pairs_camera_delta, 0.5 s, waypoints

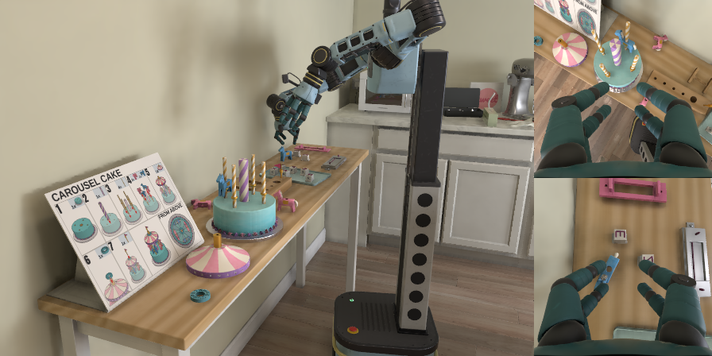R 105 -182 2350, 29 68 67, 92 0 -40, 42, tips 19 -30 131, 19 29 131, -19 29 131, -19 -29 131. L 67 -172 1549, -49 85 20, -12 -29 95, 34, tips 19 25 131, 19 -25 131, -19 -25 131, -19 25 131. Base. Camera 1483, 0 -96 -29

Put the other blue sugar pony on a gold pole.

R: position x=-10 y=-2 z=+25 rotation rx=+7.1 ry=+3.2 rz=+4.9 grip=-1 thumb thumb_x=+0 thumb_y=+1 thumb_z=+0 index index_x=+0 index_y=-1 index_z=+0 middle middle_x=+0 middle_y=+1 middle_z=+0 ring ring_x=+0 ring_y=-1 ring_z=+0 | L: position x=+0 y=+0 z=+0 index index_x=+0 index_y=+0 index_z=+0 middle middle_x=+0 middle_y=+0 middle_z=+0 ring ring_x=+0 ring_y=+0 ring_z=+0 | base forward=+0 left=+0 turn_left=+0.0
